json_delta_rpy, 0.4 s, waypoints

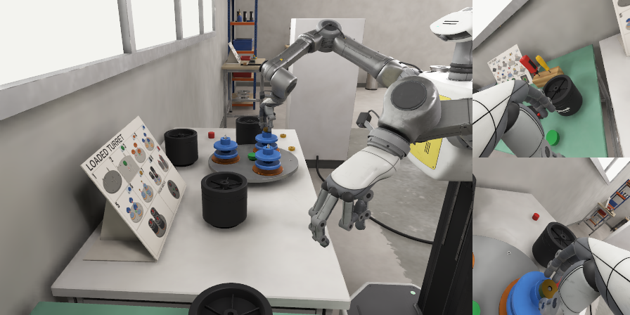R 606 -302 151, 0 0 -100, 37 -93 0, 33, tips 15 26 134, 26 76 136, 7 75 135, -11 43 71. L 502 550 235, 0 0 -100, -84 -54 0, 71, tips 12 -8 134, 26 -94 135, 7 -94 136, -11 -44 71. Base. Camera 651 1054 568, 6 -92 -38, -100 -6 0

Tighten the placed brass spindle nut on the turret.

{"right": {"position": {"x": -0.2, "y": -0.2, "z": 0.2}, "rotation": {"roll": 0.0, "pitch": -0.1, "yaw": -0.2}, "grip": 0.11, "thumb": {"thumb_x": 2.1, "thumb_y": 10.5, "thumb_z": 0.0}, "index": {"index_x": 0.0, "index_y": -8.2, "index_z": 0.0}, "middle": {"middle_x": 0.0, "middle_y": -6.7, "middle_z": 0.0}, "ring": {"ring_x": 0.0, "ring_y": 0.1, "ring_z": -0.2}}, "left": {"position": {"x": -0.2, "y": 0.0, "z": 0.0}, "thumb": {"thumb_x": -0.2, "thumb_y": -0.1, "thumb_z": -0.1}, "index": {"index_x": 0.0, "index_y": -0.2, "index_z": 0.0}, "middle": {"middle_x": 0.0, "middle_y": 0.0, "middle_z": -0.1}, "ring": {"ring_x": 0.0, "ring_y": -0.1, "ring_z": -0.6}}}
